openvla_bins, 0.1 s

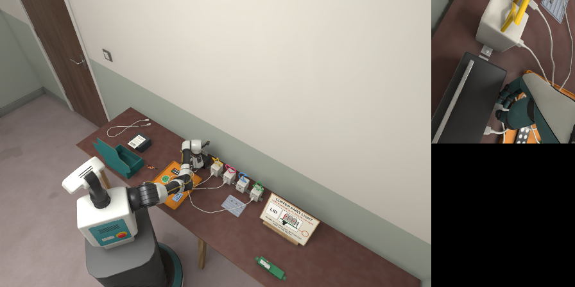R -149 152 1935, -45 28 85, 49 87 -3, 5, tips 13 35 124, 25 55 126, 6 57 125, -10 42 56, -22 42 51. Base. Camera 1617, 4 -65 -76

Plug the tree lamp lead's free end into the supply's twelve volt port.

128 128 128 128 128 128 0 128 128 128 128 128 128 128 128 128 128 128 128 128 128 128 128 128 128
